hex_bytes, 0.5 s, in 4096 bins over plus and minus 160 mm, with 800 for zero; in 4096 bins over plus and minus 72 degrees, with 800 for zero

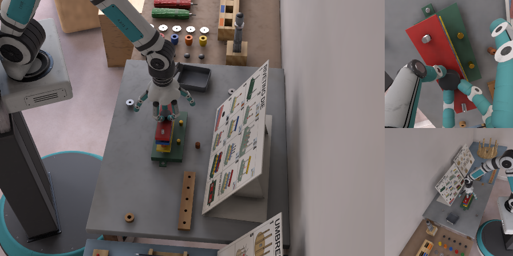R -90 1219 1023, 0 100 0, 12 0 -99, 26, tips 0 -20 146, 89 -29 145, 13 18 146, -13 17 146, -89 -29 145. Base. Camera 1346, 0 79 62, 100 0 0

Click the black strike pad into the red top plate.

8038037C3800800800ECC800800800800800800800800800800800800800800800800800800
